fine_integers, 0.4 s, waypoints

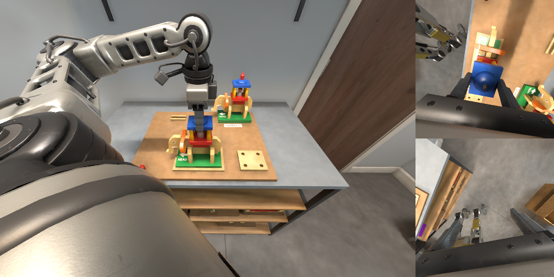R 368 -285 1159, 0 0 -100, 0 -100 0, 110. L 322 304 1064, 0 0 -100, 72 69 0, 57. Base. Head 44 45. Camera 98 57 1318, 51 49 -71, 69 -72 0
36778,-28471,115946,-31395,-15,6,11000,32166,30405,106433,12304,28901,11,5734,0,0,0,7684,7845

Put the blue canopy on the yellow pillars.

36785,-28468,115938,-31395,-15,7,11000,32172,30412,106328,12300,28896,8,7234,-4,-1,2,7679,7845
